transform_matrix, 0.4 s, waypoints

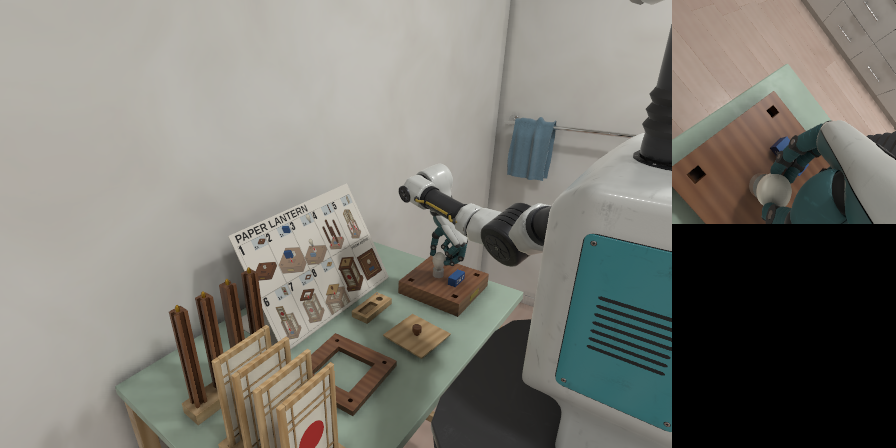R 474 -529 103, 35 10 -93, -90 -26 -36, 26, tips 16 23 124, 24 64 125, 6 66 125, -10 42 56, -22 42 51. Base. Camera -28 454 714, 60 -67 -43, -76 -65 -4
matrix: 0.274 -0.897 0.346 0.474 -0.962 -0.255 0.101 -0.529 -0.003 -0.360 -0.933 0.103; gripper: 0.026; thumb: 0.016 0.023 0.124; index: 0.024 0.064 0.125; middle: 0.006 0.066 0.125; ring: -0.010 0.042 0.056; little: -0.022 0.042 0.051
base: 0.000 0.000 0.000

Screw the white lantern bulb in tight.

matrix: -0.159 -0.922 0.354 0.473 -0.987 0.152 -0.048 -0.526 -0.010 -0.357 -0.934 0.101; gripper: 0.011; thumb: 0.017 0.040 0.120; index: 0.023 0.056 0.123; middle: 0.006 0.058 0.122; ring: -0.010 0.043 0.056; little: -0.021 0.041 0.051
